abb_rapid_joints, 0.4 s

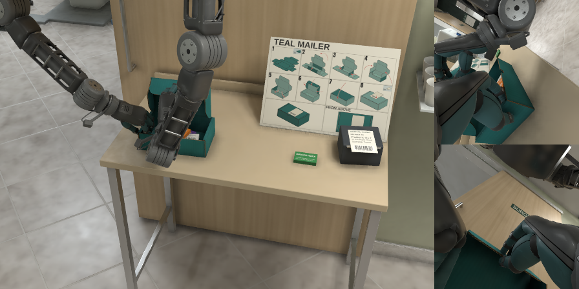R joints -22 11 -66 39 41 116 -29, 93 -114 972, 98 15 -15, 15 3 99, 5, tips 16 38 124, 21 58 126, 4 60 126, -13 56 123. L joints -10 27 -91 82 99 35 -119, 24 -25 848, 43 -6 -90, -15 98 -14, 4, tips 15 -37 124, 22 -54 125, 4 -56 125, -12 -58 121. Torso joints 658. Base. Camera -1163 -774 1807, 75 31 -59, 38 -93 -1
T_ROB_R: MoveAbsJ [-21.6,11.1,-66.1,39.5,40.6,116.2,-29.1], vmax, fine, tool0;
T_ROB_R: g_MoveTo 5.5;
T_ROB_R: Set_thumb [15.6,38.1,124.3];
T_ROB_R: Set_index [20.8,57.6,126.2];
T_ROB_R: Set_middle [3.7,59.6,125.9];
T_ROB_R: Set_ring [-13.3,56.3,123.3];
T_ROB_L: MoveAbsJ [-10.5,26.7,-91.0,82.5,99.3,34.5,-118.6], vmax, fine, tool0;
T_ROB_L: g_MoveTo 3.6;
T_ROB_L: Set_thumb [15.1,-36.5,123.7];
T_ROB_L: Set_index [21.9,-54.5,125.1];
T_ROB_L: Set_middle [3.8,-55.8,125.0];
T_ROB_L: Set_ring [-11.9,-57.6,121.1];
Set_torso [658.1];
Set_base [0.0,0.0,0.0];

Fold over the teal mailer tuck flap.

T_ROB_R: MoveAbsJ [-26.7,18.3,-66.2,54.2,42.0,106.8,-33.5], vmax, fine, tool0;
T_ROB_R: g_MoveTo 12.3;
T_ROB_R: Set_thumb [15.5,32.3,123.8];
T_ROB_R: Set_index [20.1,62.7,125.2];
T_ROB_R: Set_middle [3.7,64.5,125.1];
T_ROB_R: Set_ring [-13.1,65.1,123.4];
T_ROB_L: MoveAbsJ [-10.5,26.6,-91.0,82.4,99.1,34.6,-118.3], vmax, fine, tool0;
T_ROB_L: g_MoveTo 0.0;
T_ROB_L: Set_thumb [19.5,-67.5,108.6];
T_ROB_L: Set_index [19.5,-35.1,115.6];
T_ROB_L: Set_middle [4.6,-45.0,119.3];
T_ROB_L: Set_ring [-12.1,-54.6,119.5];
